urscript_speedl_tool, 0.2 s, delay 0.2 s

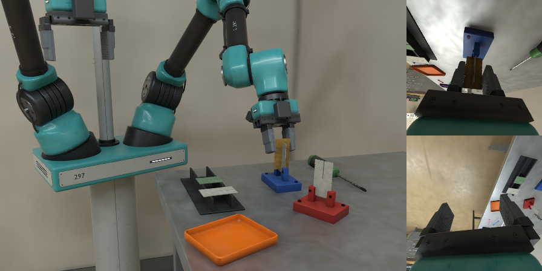R -225 6 685, 0 100 0, 81 0 58, 94. L 172 215 803, 10 92 -39, 97 0 24, 36. Camera 303, 0 23 97, 100 0 0

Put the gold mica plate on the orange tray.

speedl(in_tool([0.000, 0.000, 0.000, 0.00, 0.00, 0.00]), a=5) # right
rq_move(0) # right
speedl(in_tool([-0.030, 0.000, -0.080, 0.00, 0.00, 0.00]), a=5) # left
rq_move(165) # left
